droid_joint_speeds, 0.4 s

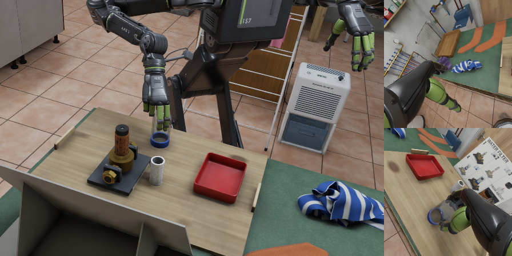R joints 120 123 -131 135 47 -58 39, 302 -429 97, 2 3 -100, 97 -25 1, 55, tips 15 12 124, 24 84 126, 6 82 126, -10 43 56, -22 42 51. L joints 100 13 -70 92 64 -103 72, 505 -11 363, 0 0 -100, -100 0 0, 96, tips 15 12 123, 21 -106 124, 4 -106 125, -13 -107 122, -28 -104 102. Torso joints 428. Base. Camera 1204 -846 777, -71 41 -57, 42 90 12

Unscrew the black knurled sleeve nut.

[-0.02, -0.03, 0.20, 0.07, 0.12, -0.17, 0.05, 0.31, 0.000, -0.008, 0.000, 0.000, 0.004, 0.000, 0.000, 0.007, 0.000, 0.001, -0.004, 0.020, 0.000, -0.004, 0.015, 0.00, 0.00, 0.00, 0.00, 0.00, 0.00, 0.00, 0.00, 0.000, 0.000, 0.000, 0.000, 0.000, 0.000, 0.000, 0.000, 0.000, 0.000, 0.000, 0.000, 0.000, 0.000, 0.000, 0.000, 0.000, 0.000, 0.000]
